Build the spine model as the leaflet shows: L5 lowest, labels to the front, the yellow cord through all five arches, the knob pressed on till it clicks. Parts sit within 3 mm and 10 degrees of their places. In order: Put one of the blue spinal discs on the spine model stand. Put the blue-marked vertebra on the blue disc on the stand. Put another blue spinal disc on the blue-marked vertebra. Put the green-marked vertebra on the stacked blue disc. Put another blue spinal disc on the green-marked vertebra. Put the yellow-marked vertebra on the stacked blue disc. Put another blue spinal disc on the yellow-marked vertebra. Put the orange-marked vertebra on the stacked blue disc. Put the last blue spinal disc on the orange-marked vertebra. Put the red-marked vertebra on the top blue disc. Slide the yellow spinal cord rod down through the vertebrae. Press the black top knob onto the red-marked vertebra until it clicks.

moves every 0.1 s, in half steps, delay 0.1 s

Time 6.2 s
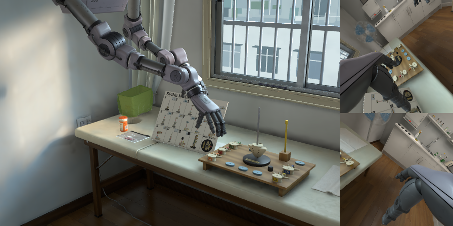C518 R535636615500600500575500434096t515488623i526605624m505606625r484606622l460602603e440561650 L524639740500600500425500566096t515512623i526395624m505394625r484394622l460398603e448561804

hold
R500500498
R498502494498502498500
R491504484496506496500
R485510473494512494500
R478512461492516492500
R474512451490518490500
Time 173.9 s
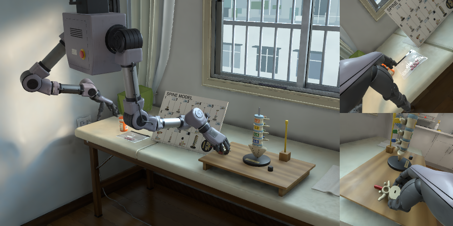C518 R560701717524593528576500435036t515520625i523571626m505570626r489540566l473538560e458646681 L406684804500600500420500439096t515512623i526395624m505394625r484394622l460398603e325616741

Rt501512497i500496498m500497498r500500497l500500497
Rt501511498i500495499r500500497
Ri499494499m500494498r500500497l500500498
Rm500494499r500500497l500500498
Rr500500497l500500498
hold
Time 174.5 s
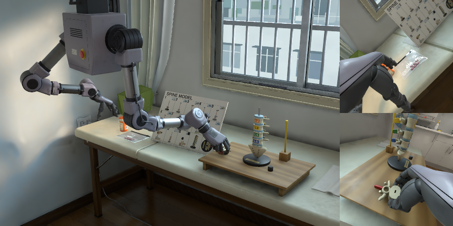C518 R560702717524593528576500435034t515521624i523571625m505570625r489541561l473538556e458646681 L406684804500600500420500439096t515512623i526395624m505394625r484394622l460398603e325616741

Rt501511498r500501497l500500498
R500496500
R500488500r500501497l500501498
R502476498
R504460496
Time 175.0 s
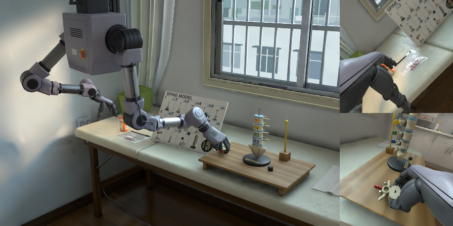C518 R560699717525593528576500435034t515521624i523570625m505570625r488542557l473539553e458646681 L406684804500600500420500439096t515512623i526395624m505394625r484394622l460398603e325616741

R507446491r500501499l500501498
R511430487
R515422483500502500500
R518414478
R522410474
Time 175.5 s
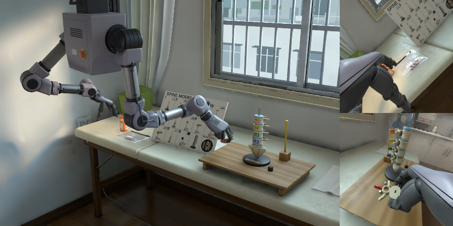C518 R563680713525593528575500434034t515521624i523570625m505570625r488543556l472540551e461646678 L406684804500600500420500439096t515512623i526395624m505394625r484394622l460398603e325616742

R524408472
R524410470
R524410470
R526410470
R526414470
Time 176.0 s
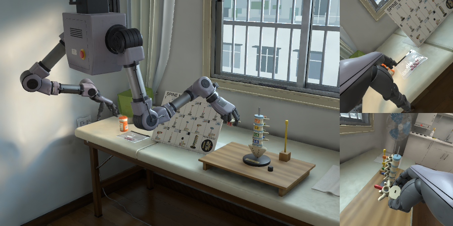C518 R570655705525593528575500434034t515521624i523570625m505570625r488543556l472540551e473644670 L406684804500600500420500439096t515512623i526395624m505394625r484394622l460398603e325616742

R524416470
R522424472
R522434474
R518446478
R513460483
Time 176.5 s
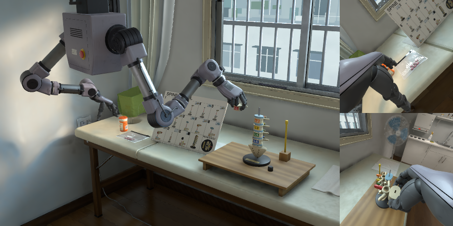C518 R576636698525593528575500434034t515521624i523570625m505570625r488543556l472540551e489638662 L406684804500600500420500439096t515512623i526395624m505394625r484394622l460398603e325616742

R509474489
R506486494
hold
hold
hold
hold
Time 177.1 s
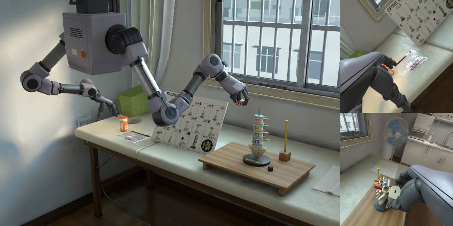C518 R577632696525593528575500434034t515521624i523570625m505570625r488543556l472540551e492636659 L406684804500600500420500439096t515512623i526395624m505394625r484394622l460398603e325616741

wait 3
R518500499
R534500495
R546498494
R550498494
R550500496
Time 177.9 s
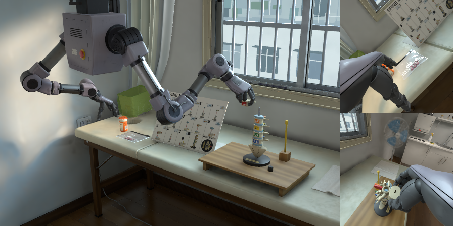C518 R586632695524593528575500434034t515521624i523570625m505570625r488543556l472540551e498633659 L406684804500600500420500439096t515512623i526395624m505394625r484394622l460398603e325616741

R550502496
R548500496
R542500495
R530502496
R520504498
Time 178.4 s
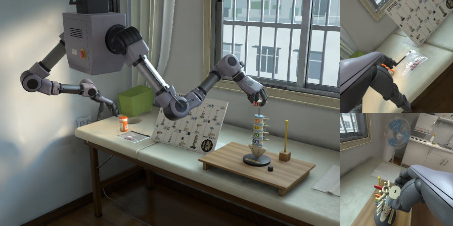C518 R597633694524593528575500434034t515521624i523570625m505570625r488543556l472540551e504629661 L406684804500600500420500439096t515512623i526395624m505394625r484394622l460398603e325616741

R508504499
R502504500
R500504500
R500506500
R500506500
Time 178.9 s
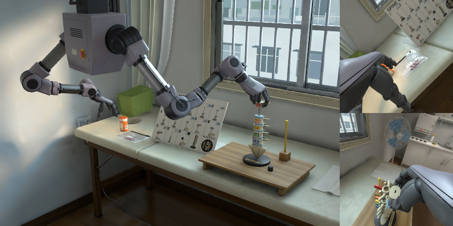C518 R599634694525593528575500434034t515521624i523570625m505570625r488543556l472540551e504629661 L406684804500600500420500439096t515512623i526395624m505394625r484394622l460398603e325616741

R500506500
R500506500
R500506500
hold
hold
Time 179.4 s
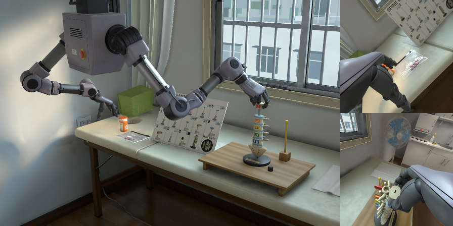C518 R599636694525593528575500434034t515521624i523570625m505570625r488543556l472540551e504629661 L406684804500600500420500439096t515512623i526395624m505394625r484394622l460398603e325616741

hold
R500508500
R500516500
R500526500
R500530500
R500528500
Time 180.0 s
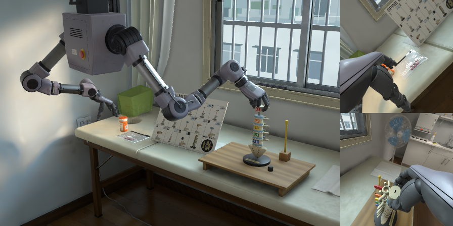C518 R599641694525593528575500434034t515521624i523570625m505570625r488543556l472540551e502631661 L406684804500600500420500439096t515512623i526395624m505394625r484394622l460398603e325616741

R500522500
R500514500
R500508500
hold
hold
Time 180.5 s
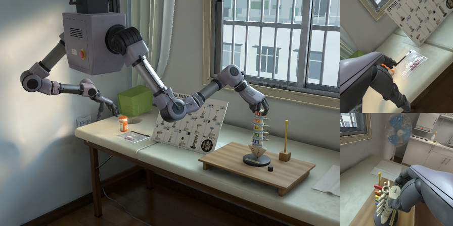C518 R599644694525593528575500434034t515521624i523570625m505570625r488543556l472540551e500632661 L406684804500600500420500439096t515512623i526395624m505394625r484394622l460398603e325616741

hold
Rt501505499i500497500m500497499
Rt500499500i500499500m500499500
Ri500501500m500501500
hold
Rt500500499i500502500m500502500
Rt500499500m500502500
Rt500495500i500505500m500505500
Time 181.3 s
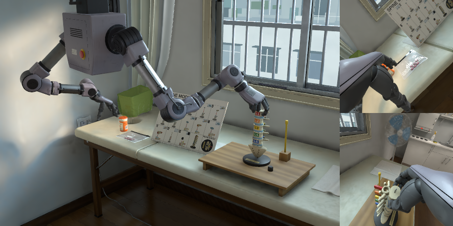C518 R599644694525593528575500434038t515519624i523572625m505572625r488543556l472540551e500632661 L406684804500600500420500439096t515512623i526395624m505394625r484394622l460398603e325616741

Rt500494500i501507500m500507500r500498505l500499504
Rt500496500m500506500r500499505
Rr500499505l500499505
Rr500499505l500499505
Rr500499505
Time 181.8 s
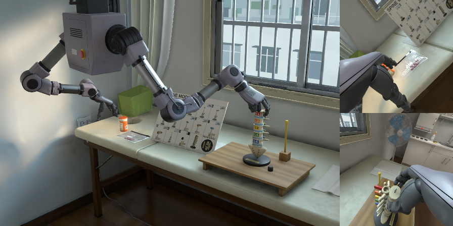C518 R599644694525593528575500434051t515513624i523579625m505580625r489541562l473538556e500632661 L406684804500600500420500439096t515512623i526395624m505394625r484394622l460398603e325616741

R498500498
R491498493l500500501
R485494483t500501500
R478492474
R473488466
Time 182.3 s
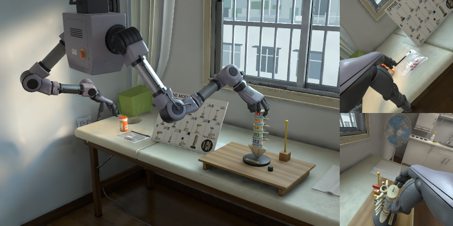C518 R596643691525593528575500434051t515514624i523579625m505580625r489540566l473538559e499631655 L406684804500600500420500439096t515512623i526395624m505394625r484394622l460398603e325616742

R469486464
R471484466
R476484470
R482488479
hold
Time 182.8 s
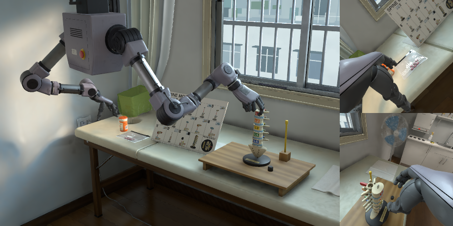C518 R589640683525593528575500434051t515514624i523579625m505580625r489540566l473538559e497627640 L406684804500600500420500439096t515512623i526395624m505394625r484394622l460398603e325616742

hold
hold
hold
R522502496498494500500t500503500i500496500m500496500
R544504495496486500500t500507500i499493500m500493500
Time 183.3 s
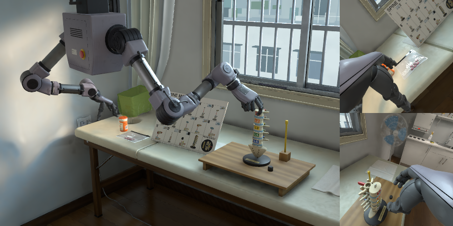C518 R588639682525593528575500434051t515514624i523579625m505580625r489540566l473538559e496625638 L406684804500600500420500439096t515512623i526395624m505394625r484394622l460398603e325616741

R556502492496478502500t500510500i500495500m500495500
R557498489494470502500t500504500i499495500m500495500
R556494492492466501500t500503500i500495500m500495500
R556492498492466501500t500503499i500498499m500498499
R559492505492466501500t501518496i499492498m500492497r500500498l500500498
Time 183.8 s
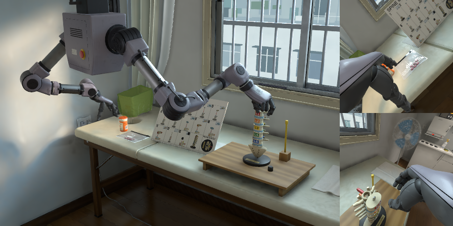C518 R603639680516595528590498455033t515522624i523570625m505570625r489540566l473538559e506618638 L406684804500600500420500439096t515512623i526395624m505394625r484394622l460398603e325616741

R557494513492466501500t500501500i500499500m500499500r500499500l500500501
R558498521492464503500t500505499i500497500m500497500r500499500l500499500
R554502526492466503500t499493502i500503501m500502502r500500501l500500501
R553508532492466501500
R551514536492466501500t500495501
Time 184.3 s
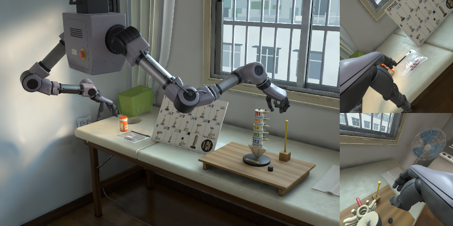C518 R618639685504597524599499487025t515528624i522568625m505568625r489540566l473537559e517615654 L406684804500600500420500439096t515512623i526395624m505394625r484394622l460398603e325616741

R545520535492470501500m500501500
R539526533492472501500
R530534528494478498500
R524536520494484498500
R515530511496490500500
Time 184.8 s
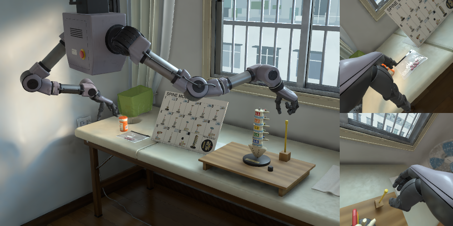C518 R628645692498598519599500510029t515525624i522569625m505569625r489540566l473538560e525609668 L406684804500600500421500439096t515512623i526395624m505394625r484394622l460398603e325616741

R508518505
R504508502
hold
hold
R500500500
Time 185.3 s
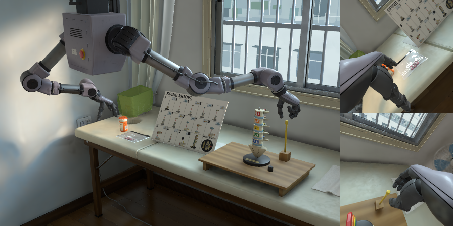C518 R630649694497598517599500515029t515525624i522569625m505569625r489540566l473538560e527607672 L406684804500600500420500439096t515512623i526395624m505394625r484394622l460398603e325616741

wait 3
R503504510
R505510518
R506518520
R505526514500500498500
R503528508
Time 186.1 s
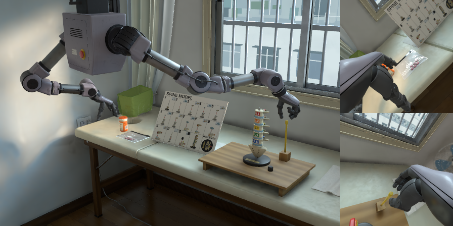C518 R631652697497598518599500515029t515525624i522569625m505569625r489540566l473538560e527605676 L406684804500600500420500439096t515512623i526395624m505394625r484394622l460398603e325616741

R500524504
R500518500
R502512500
hold
R500502500
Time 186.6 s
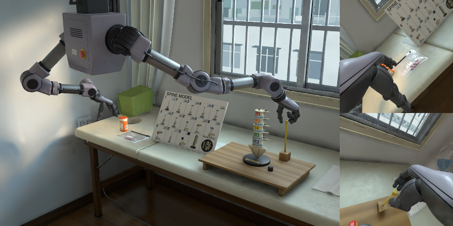C518 R631657697498598518599499515029t515525624i522569625m505569625r489540566l473538560e528605678 L406684804500600500421500439096t515512623i526395624m505394625r484394622l460398603e325616741

hold
hold
Rt500503500i500498500m500498500
Rt500502501
hold
Rt500503500i500498500m500498500
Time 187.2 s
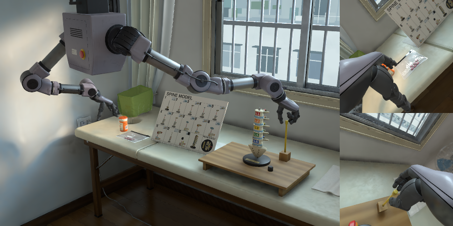C518 R631657697498598518599499515026t515527625i522567625m505567625r489540566l473538560e527605678 L406684804500600500420500439096t515512623i526395624m505394625r484394622l460398603e325616741

Rt501504500
Rt501504500i500498500m500498500
Rt501504500i500498500m500498500
Rt501505500i500498500m500498500
Rt501505500i500498500m500498500
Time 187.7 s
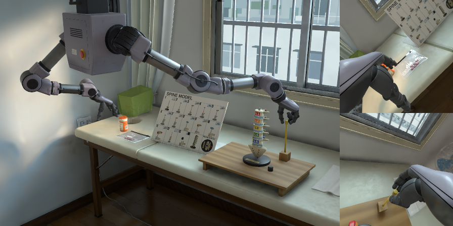C518 R631657697498598518599499515017t516533625i522564625m505564625r489540566l473538560e527605678 L406684804500600500420500439096t515512623i526395624m505394625r484394622l460398603e325616741

Rt501505499i500498500m500498500
Ri500498500m500498500
Rt500502500i500498500m500498500
Ri500498500m500498500
Ri500498500m500498500
Ri500498500m500498500
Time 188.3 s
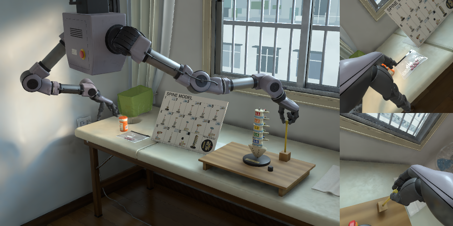C518 R631657697498598518599499515009t517537625i522561625m505561626r489540566l473538560e527605678 L406684804500600500420500439096t515512623i526395624m505394625r484394622l460398603e325616741

R500496500i500498500m500498500
R500484500m500498500
R500470500i500498500m500498500
R500454498m500498500
R498438500i500498500m500498500
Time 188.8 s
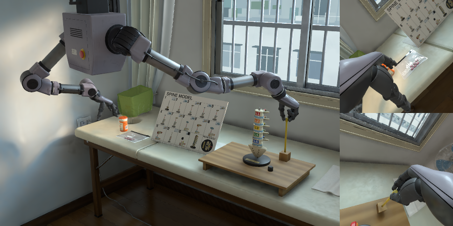C518 R631651697498598517599499515008t517537625i522560626m505559626r489540566l473538560e527606676 L406684804500600500421500439096t515512623i526395624m505394625r484394622l460398603e325616741

R490422503t500501500m500498500
R478410504i500498500m500497500
R466402503t500501500m500496499
R458398505t500500499i500498500m500496498
R458400505
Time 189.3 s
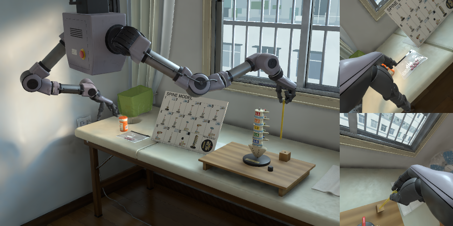C518 R625627698499598517599498514007t517535625i521558626m505556626r489540566l473538560e526607669 L406684804500600500420500439096t515512623i526395624m505394625r484394622l460398603e325616742

R460398505
R462394505
R466396505
R466396503
R464402501
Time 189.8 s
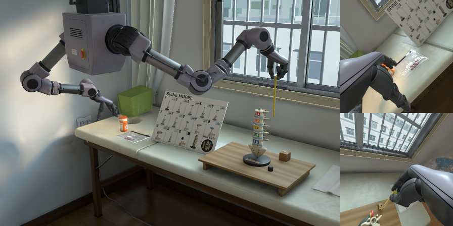C518 R614599700499598517599499515007t517534625i521557626m505555625r489540566l473538560e529602667 L406684804500600500420500439096t515512623i526395624m505394625r484394622l460398603e325616741

R460420499
R456448498
R462496497
R470524496
R478518498
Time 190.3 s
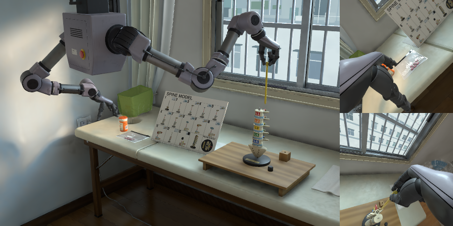C518 R605589699499599517599499515007t517534625i521557626m505555625r489540566l473538560e530600665 L406684804500600500420500439096t515512623i526395624m505394625r484394622l460398603e325616741

R486502499
hold
hold
hold
hold
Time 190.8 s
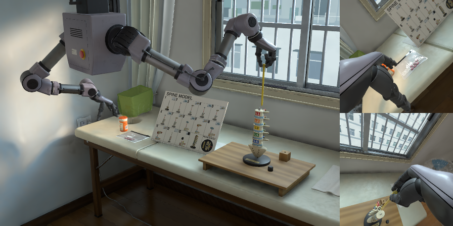C518 R602590699498598517599499515007t517534625i521557626m505555625r489540566l473538560e528602661 L406684804500600500420500439096t515512623i526395624m505394625r484394622l460398603e325616741

hold
hold
hold
R500502500502500500500
R502506502
R502510502504500500500
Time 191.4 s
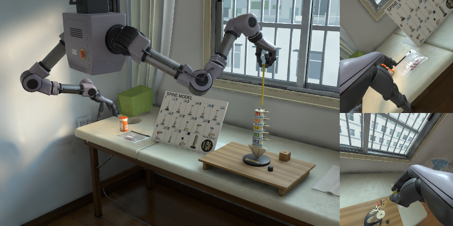C518 R603591699498598518599499515007t517534625i521557626m505555625r489540566l473538560e528602660 L406684804500600500420500439096t515512623i526395624m505394625r484394622l460398603e325616741

R502514502
R502512500
R502508500
R500504500500500498500
hold
